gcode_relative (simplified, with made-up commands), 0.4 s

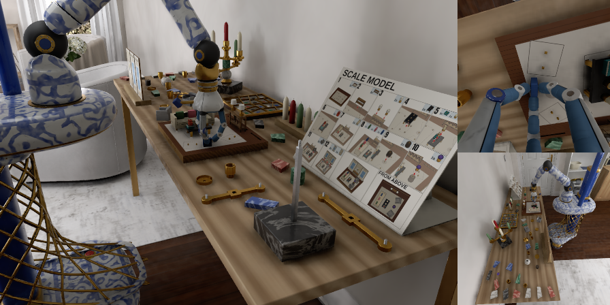R 452 -220 815, 0 0 -100, 73 68 0, 17, tips 0 -15 147, 15 8 147, -14 8 147. Base. Camera 21 -1189 1231, 42 81 -40, 89 -46 0

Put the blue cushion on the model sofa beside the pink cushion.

G91 G1 X0.0 Y0.0 Z0.0 A0.0 B0.0 C0.0 S0.0
M100 (thumb) 0.0 4.1 -2.2
M100 (index) -2.5 -1.4 -1.9
M100 (middle) 2.5 -1.2 -1.9
